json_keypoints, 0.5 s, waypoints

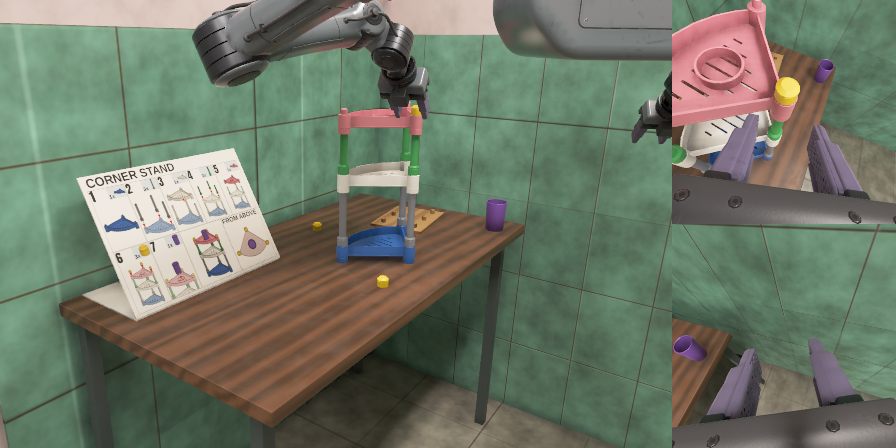R 562 -432 1038, 76 -20 -62, -26 -97 0, 48. L 533 152 1102, 68 -35 -64, -46 -89 1, 50. Base. Camera -702 424 1245, 95 -8 -31, -8 -100 1
{"right": {"points": [471.0, -407.3, 1112.4, 571.1, -398.7, 1038.5, 553.5, -464.7, 1038.5]}, "left": {"points": [451.6, 194.3, 1179.2, 517.1, 120.8, 1102.2, 549.0, 182.9, 1101.7]}, "base": [0.0, 0.0, 0.000]}

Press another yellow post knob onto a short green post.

{"right": {"points": [471.2, -407.3, 1112.5, 571.4, -398.8, 1038.7, 553.7, -464.7, 1038.7]}, "left": {"points": [369.7, 234.9, 1004.7, 438.9, 166.1, 926.6, 467.4, 229.8, 926.8]}}
